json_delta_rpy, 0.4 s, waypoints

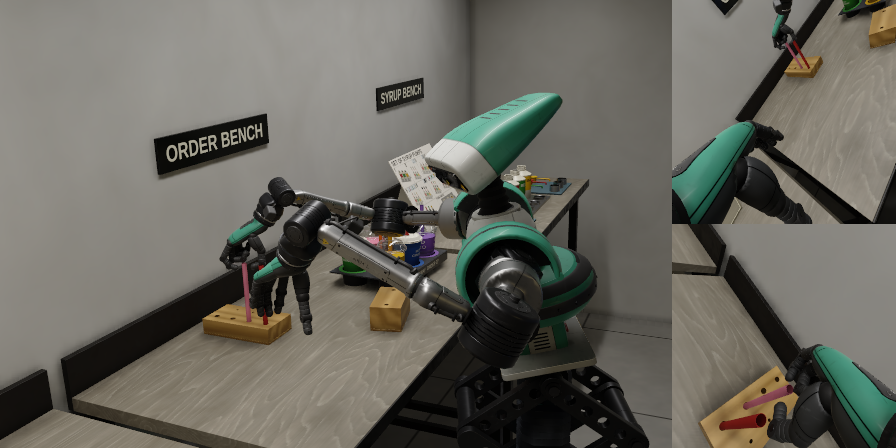R 676 -161 175, 0 0 -100, 100 8 0, 17, tips 17 24 106, 17 70 108, 7 44 74, -10 40 66, -22 39 59. L 459 360 263, 0 0 -100, -64 77 0, 96, tips 15 12 123, 21 -106 124, 4 -106 125, -13 -107 122, -28 -104 102. Base. Camera 206 1552 751, 13 -96 -26, -99 -12 -5

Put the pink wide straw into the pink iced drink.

{"right": {"position": {"x": 0.3, "y": 0.1, "z": -3.4}, "grip": 0.14, "thumb": {"thumb_x": 0.0, "thumb_y": 5.0, "thumb_z": 0.0}, "index": {"index_x": 0.0, "index_y": -5.0, "index_z": 0.0}, "middle": {"middle_x": 0.0, "middle_y": 0.0, "middle_z": -0.3}, "ring": {"ring_x": -0.1, "ring_y": 0.1, "ring_z": -0.5}, "little": {"little_x": 0.7, "little_y": 0.0, "little_z": -0.5}}, "left": {"position": {"x": -0.2, "y": -0.1, "z": 0.1}, "rotation": {"roll": 0.0, "pitch": 0.0, "yaw": 0.1}}, "base": {"forward": -0.1, "left": 0.0, "turn_left": 0.0}}
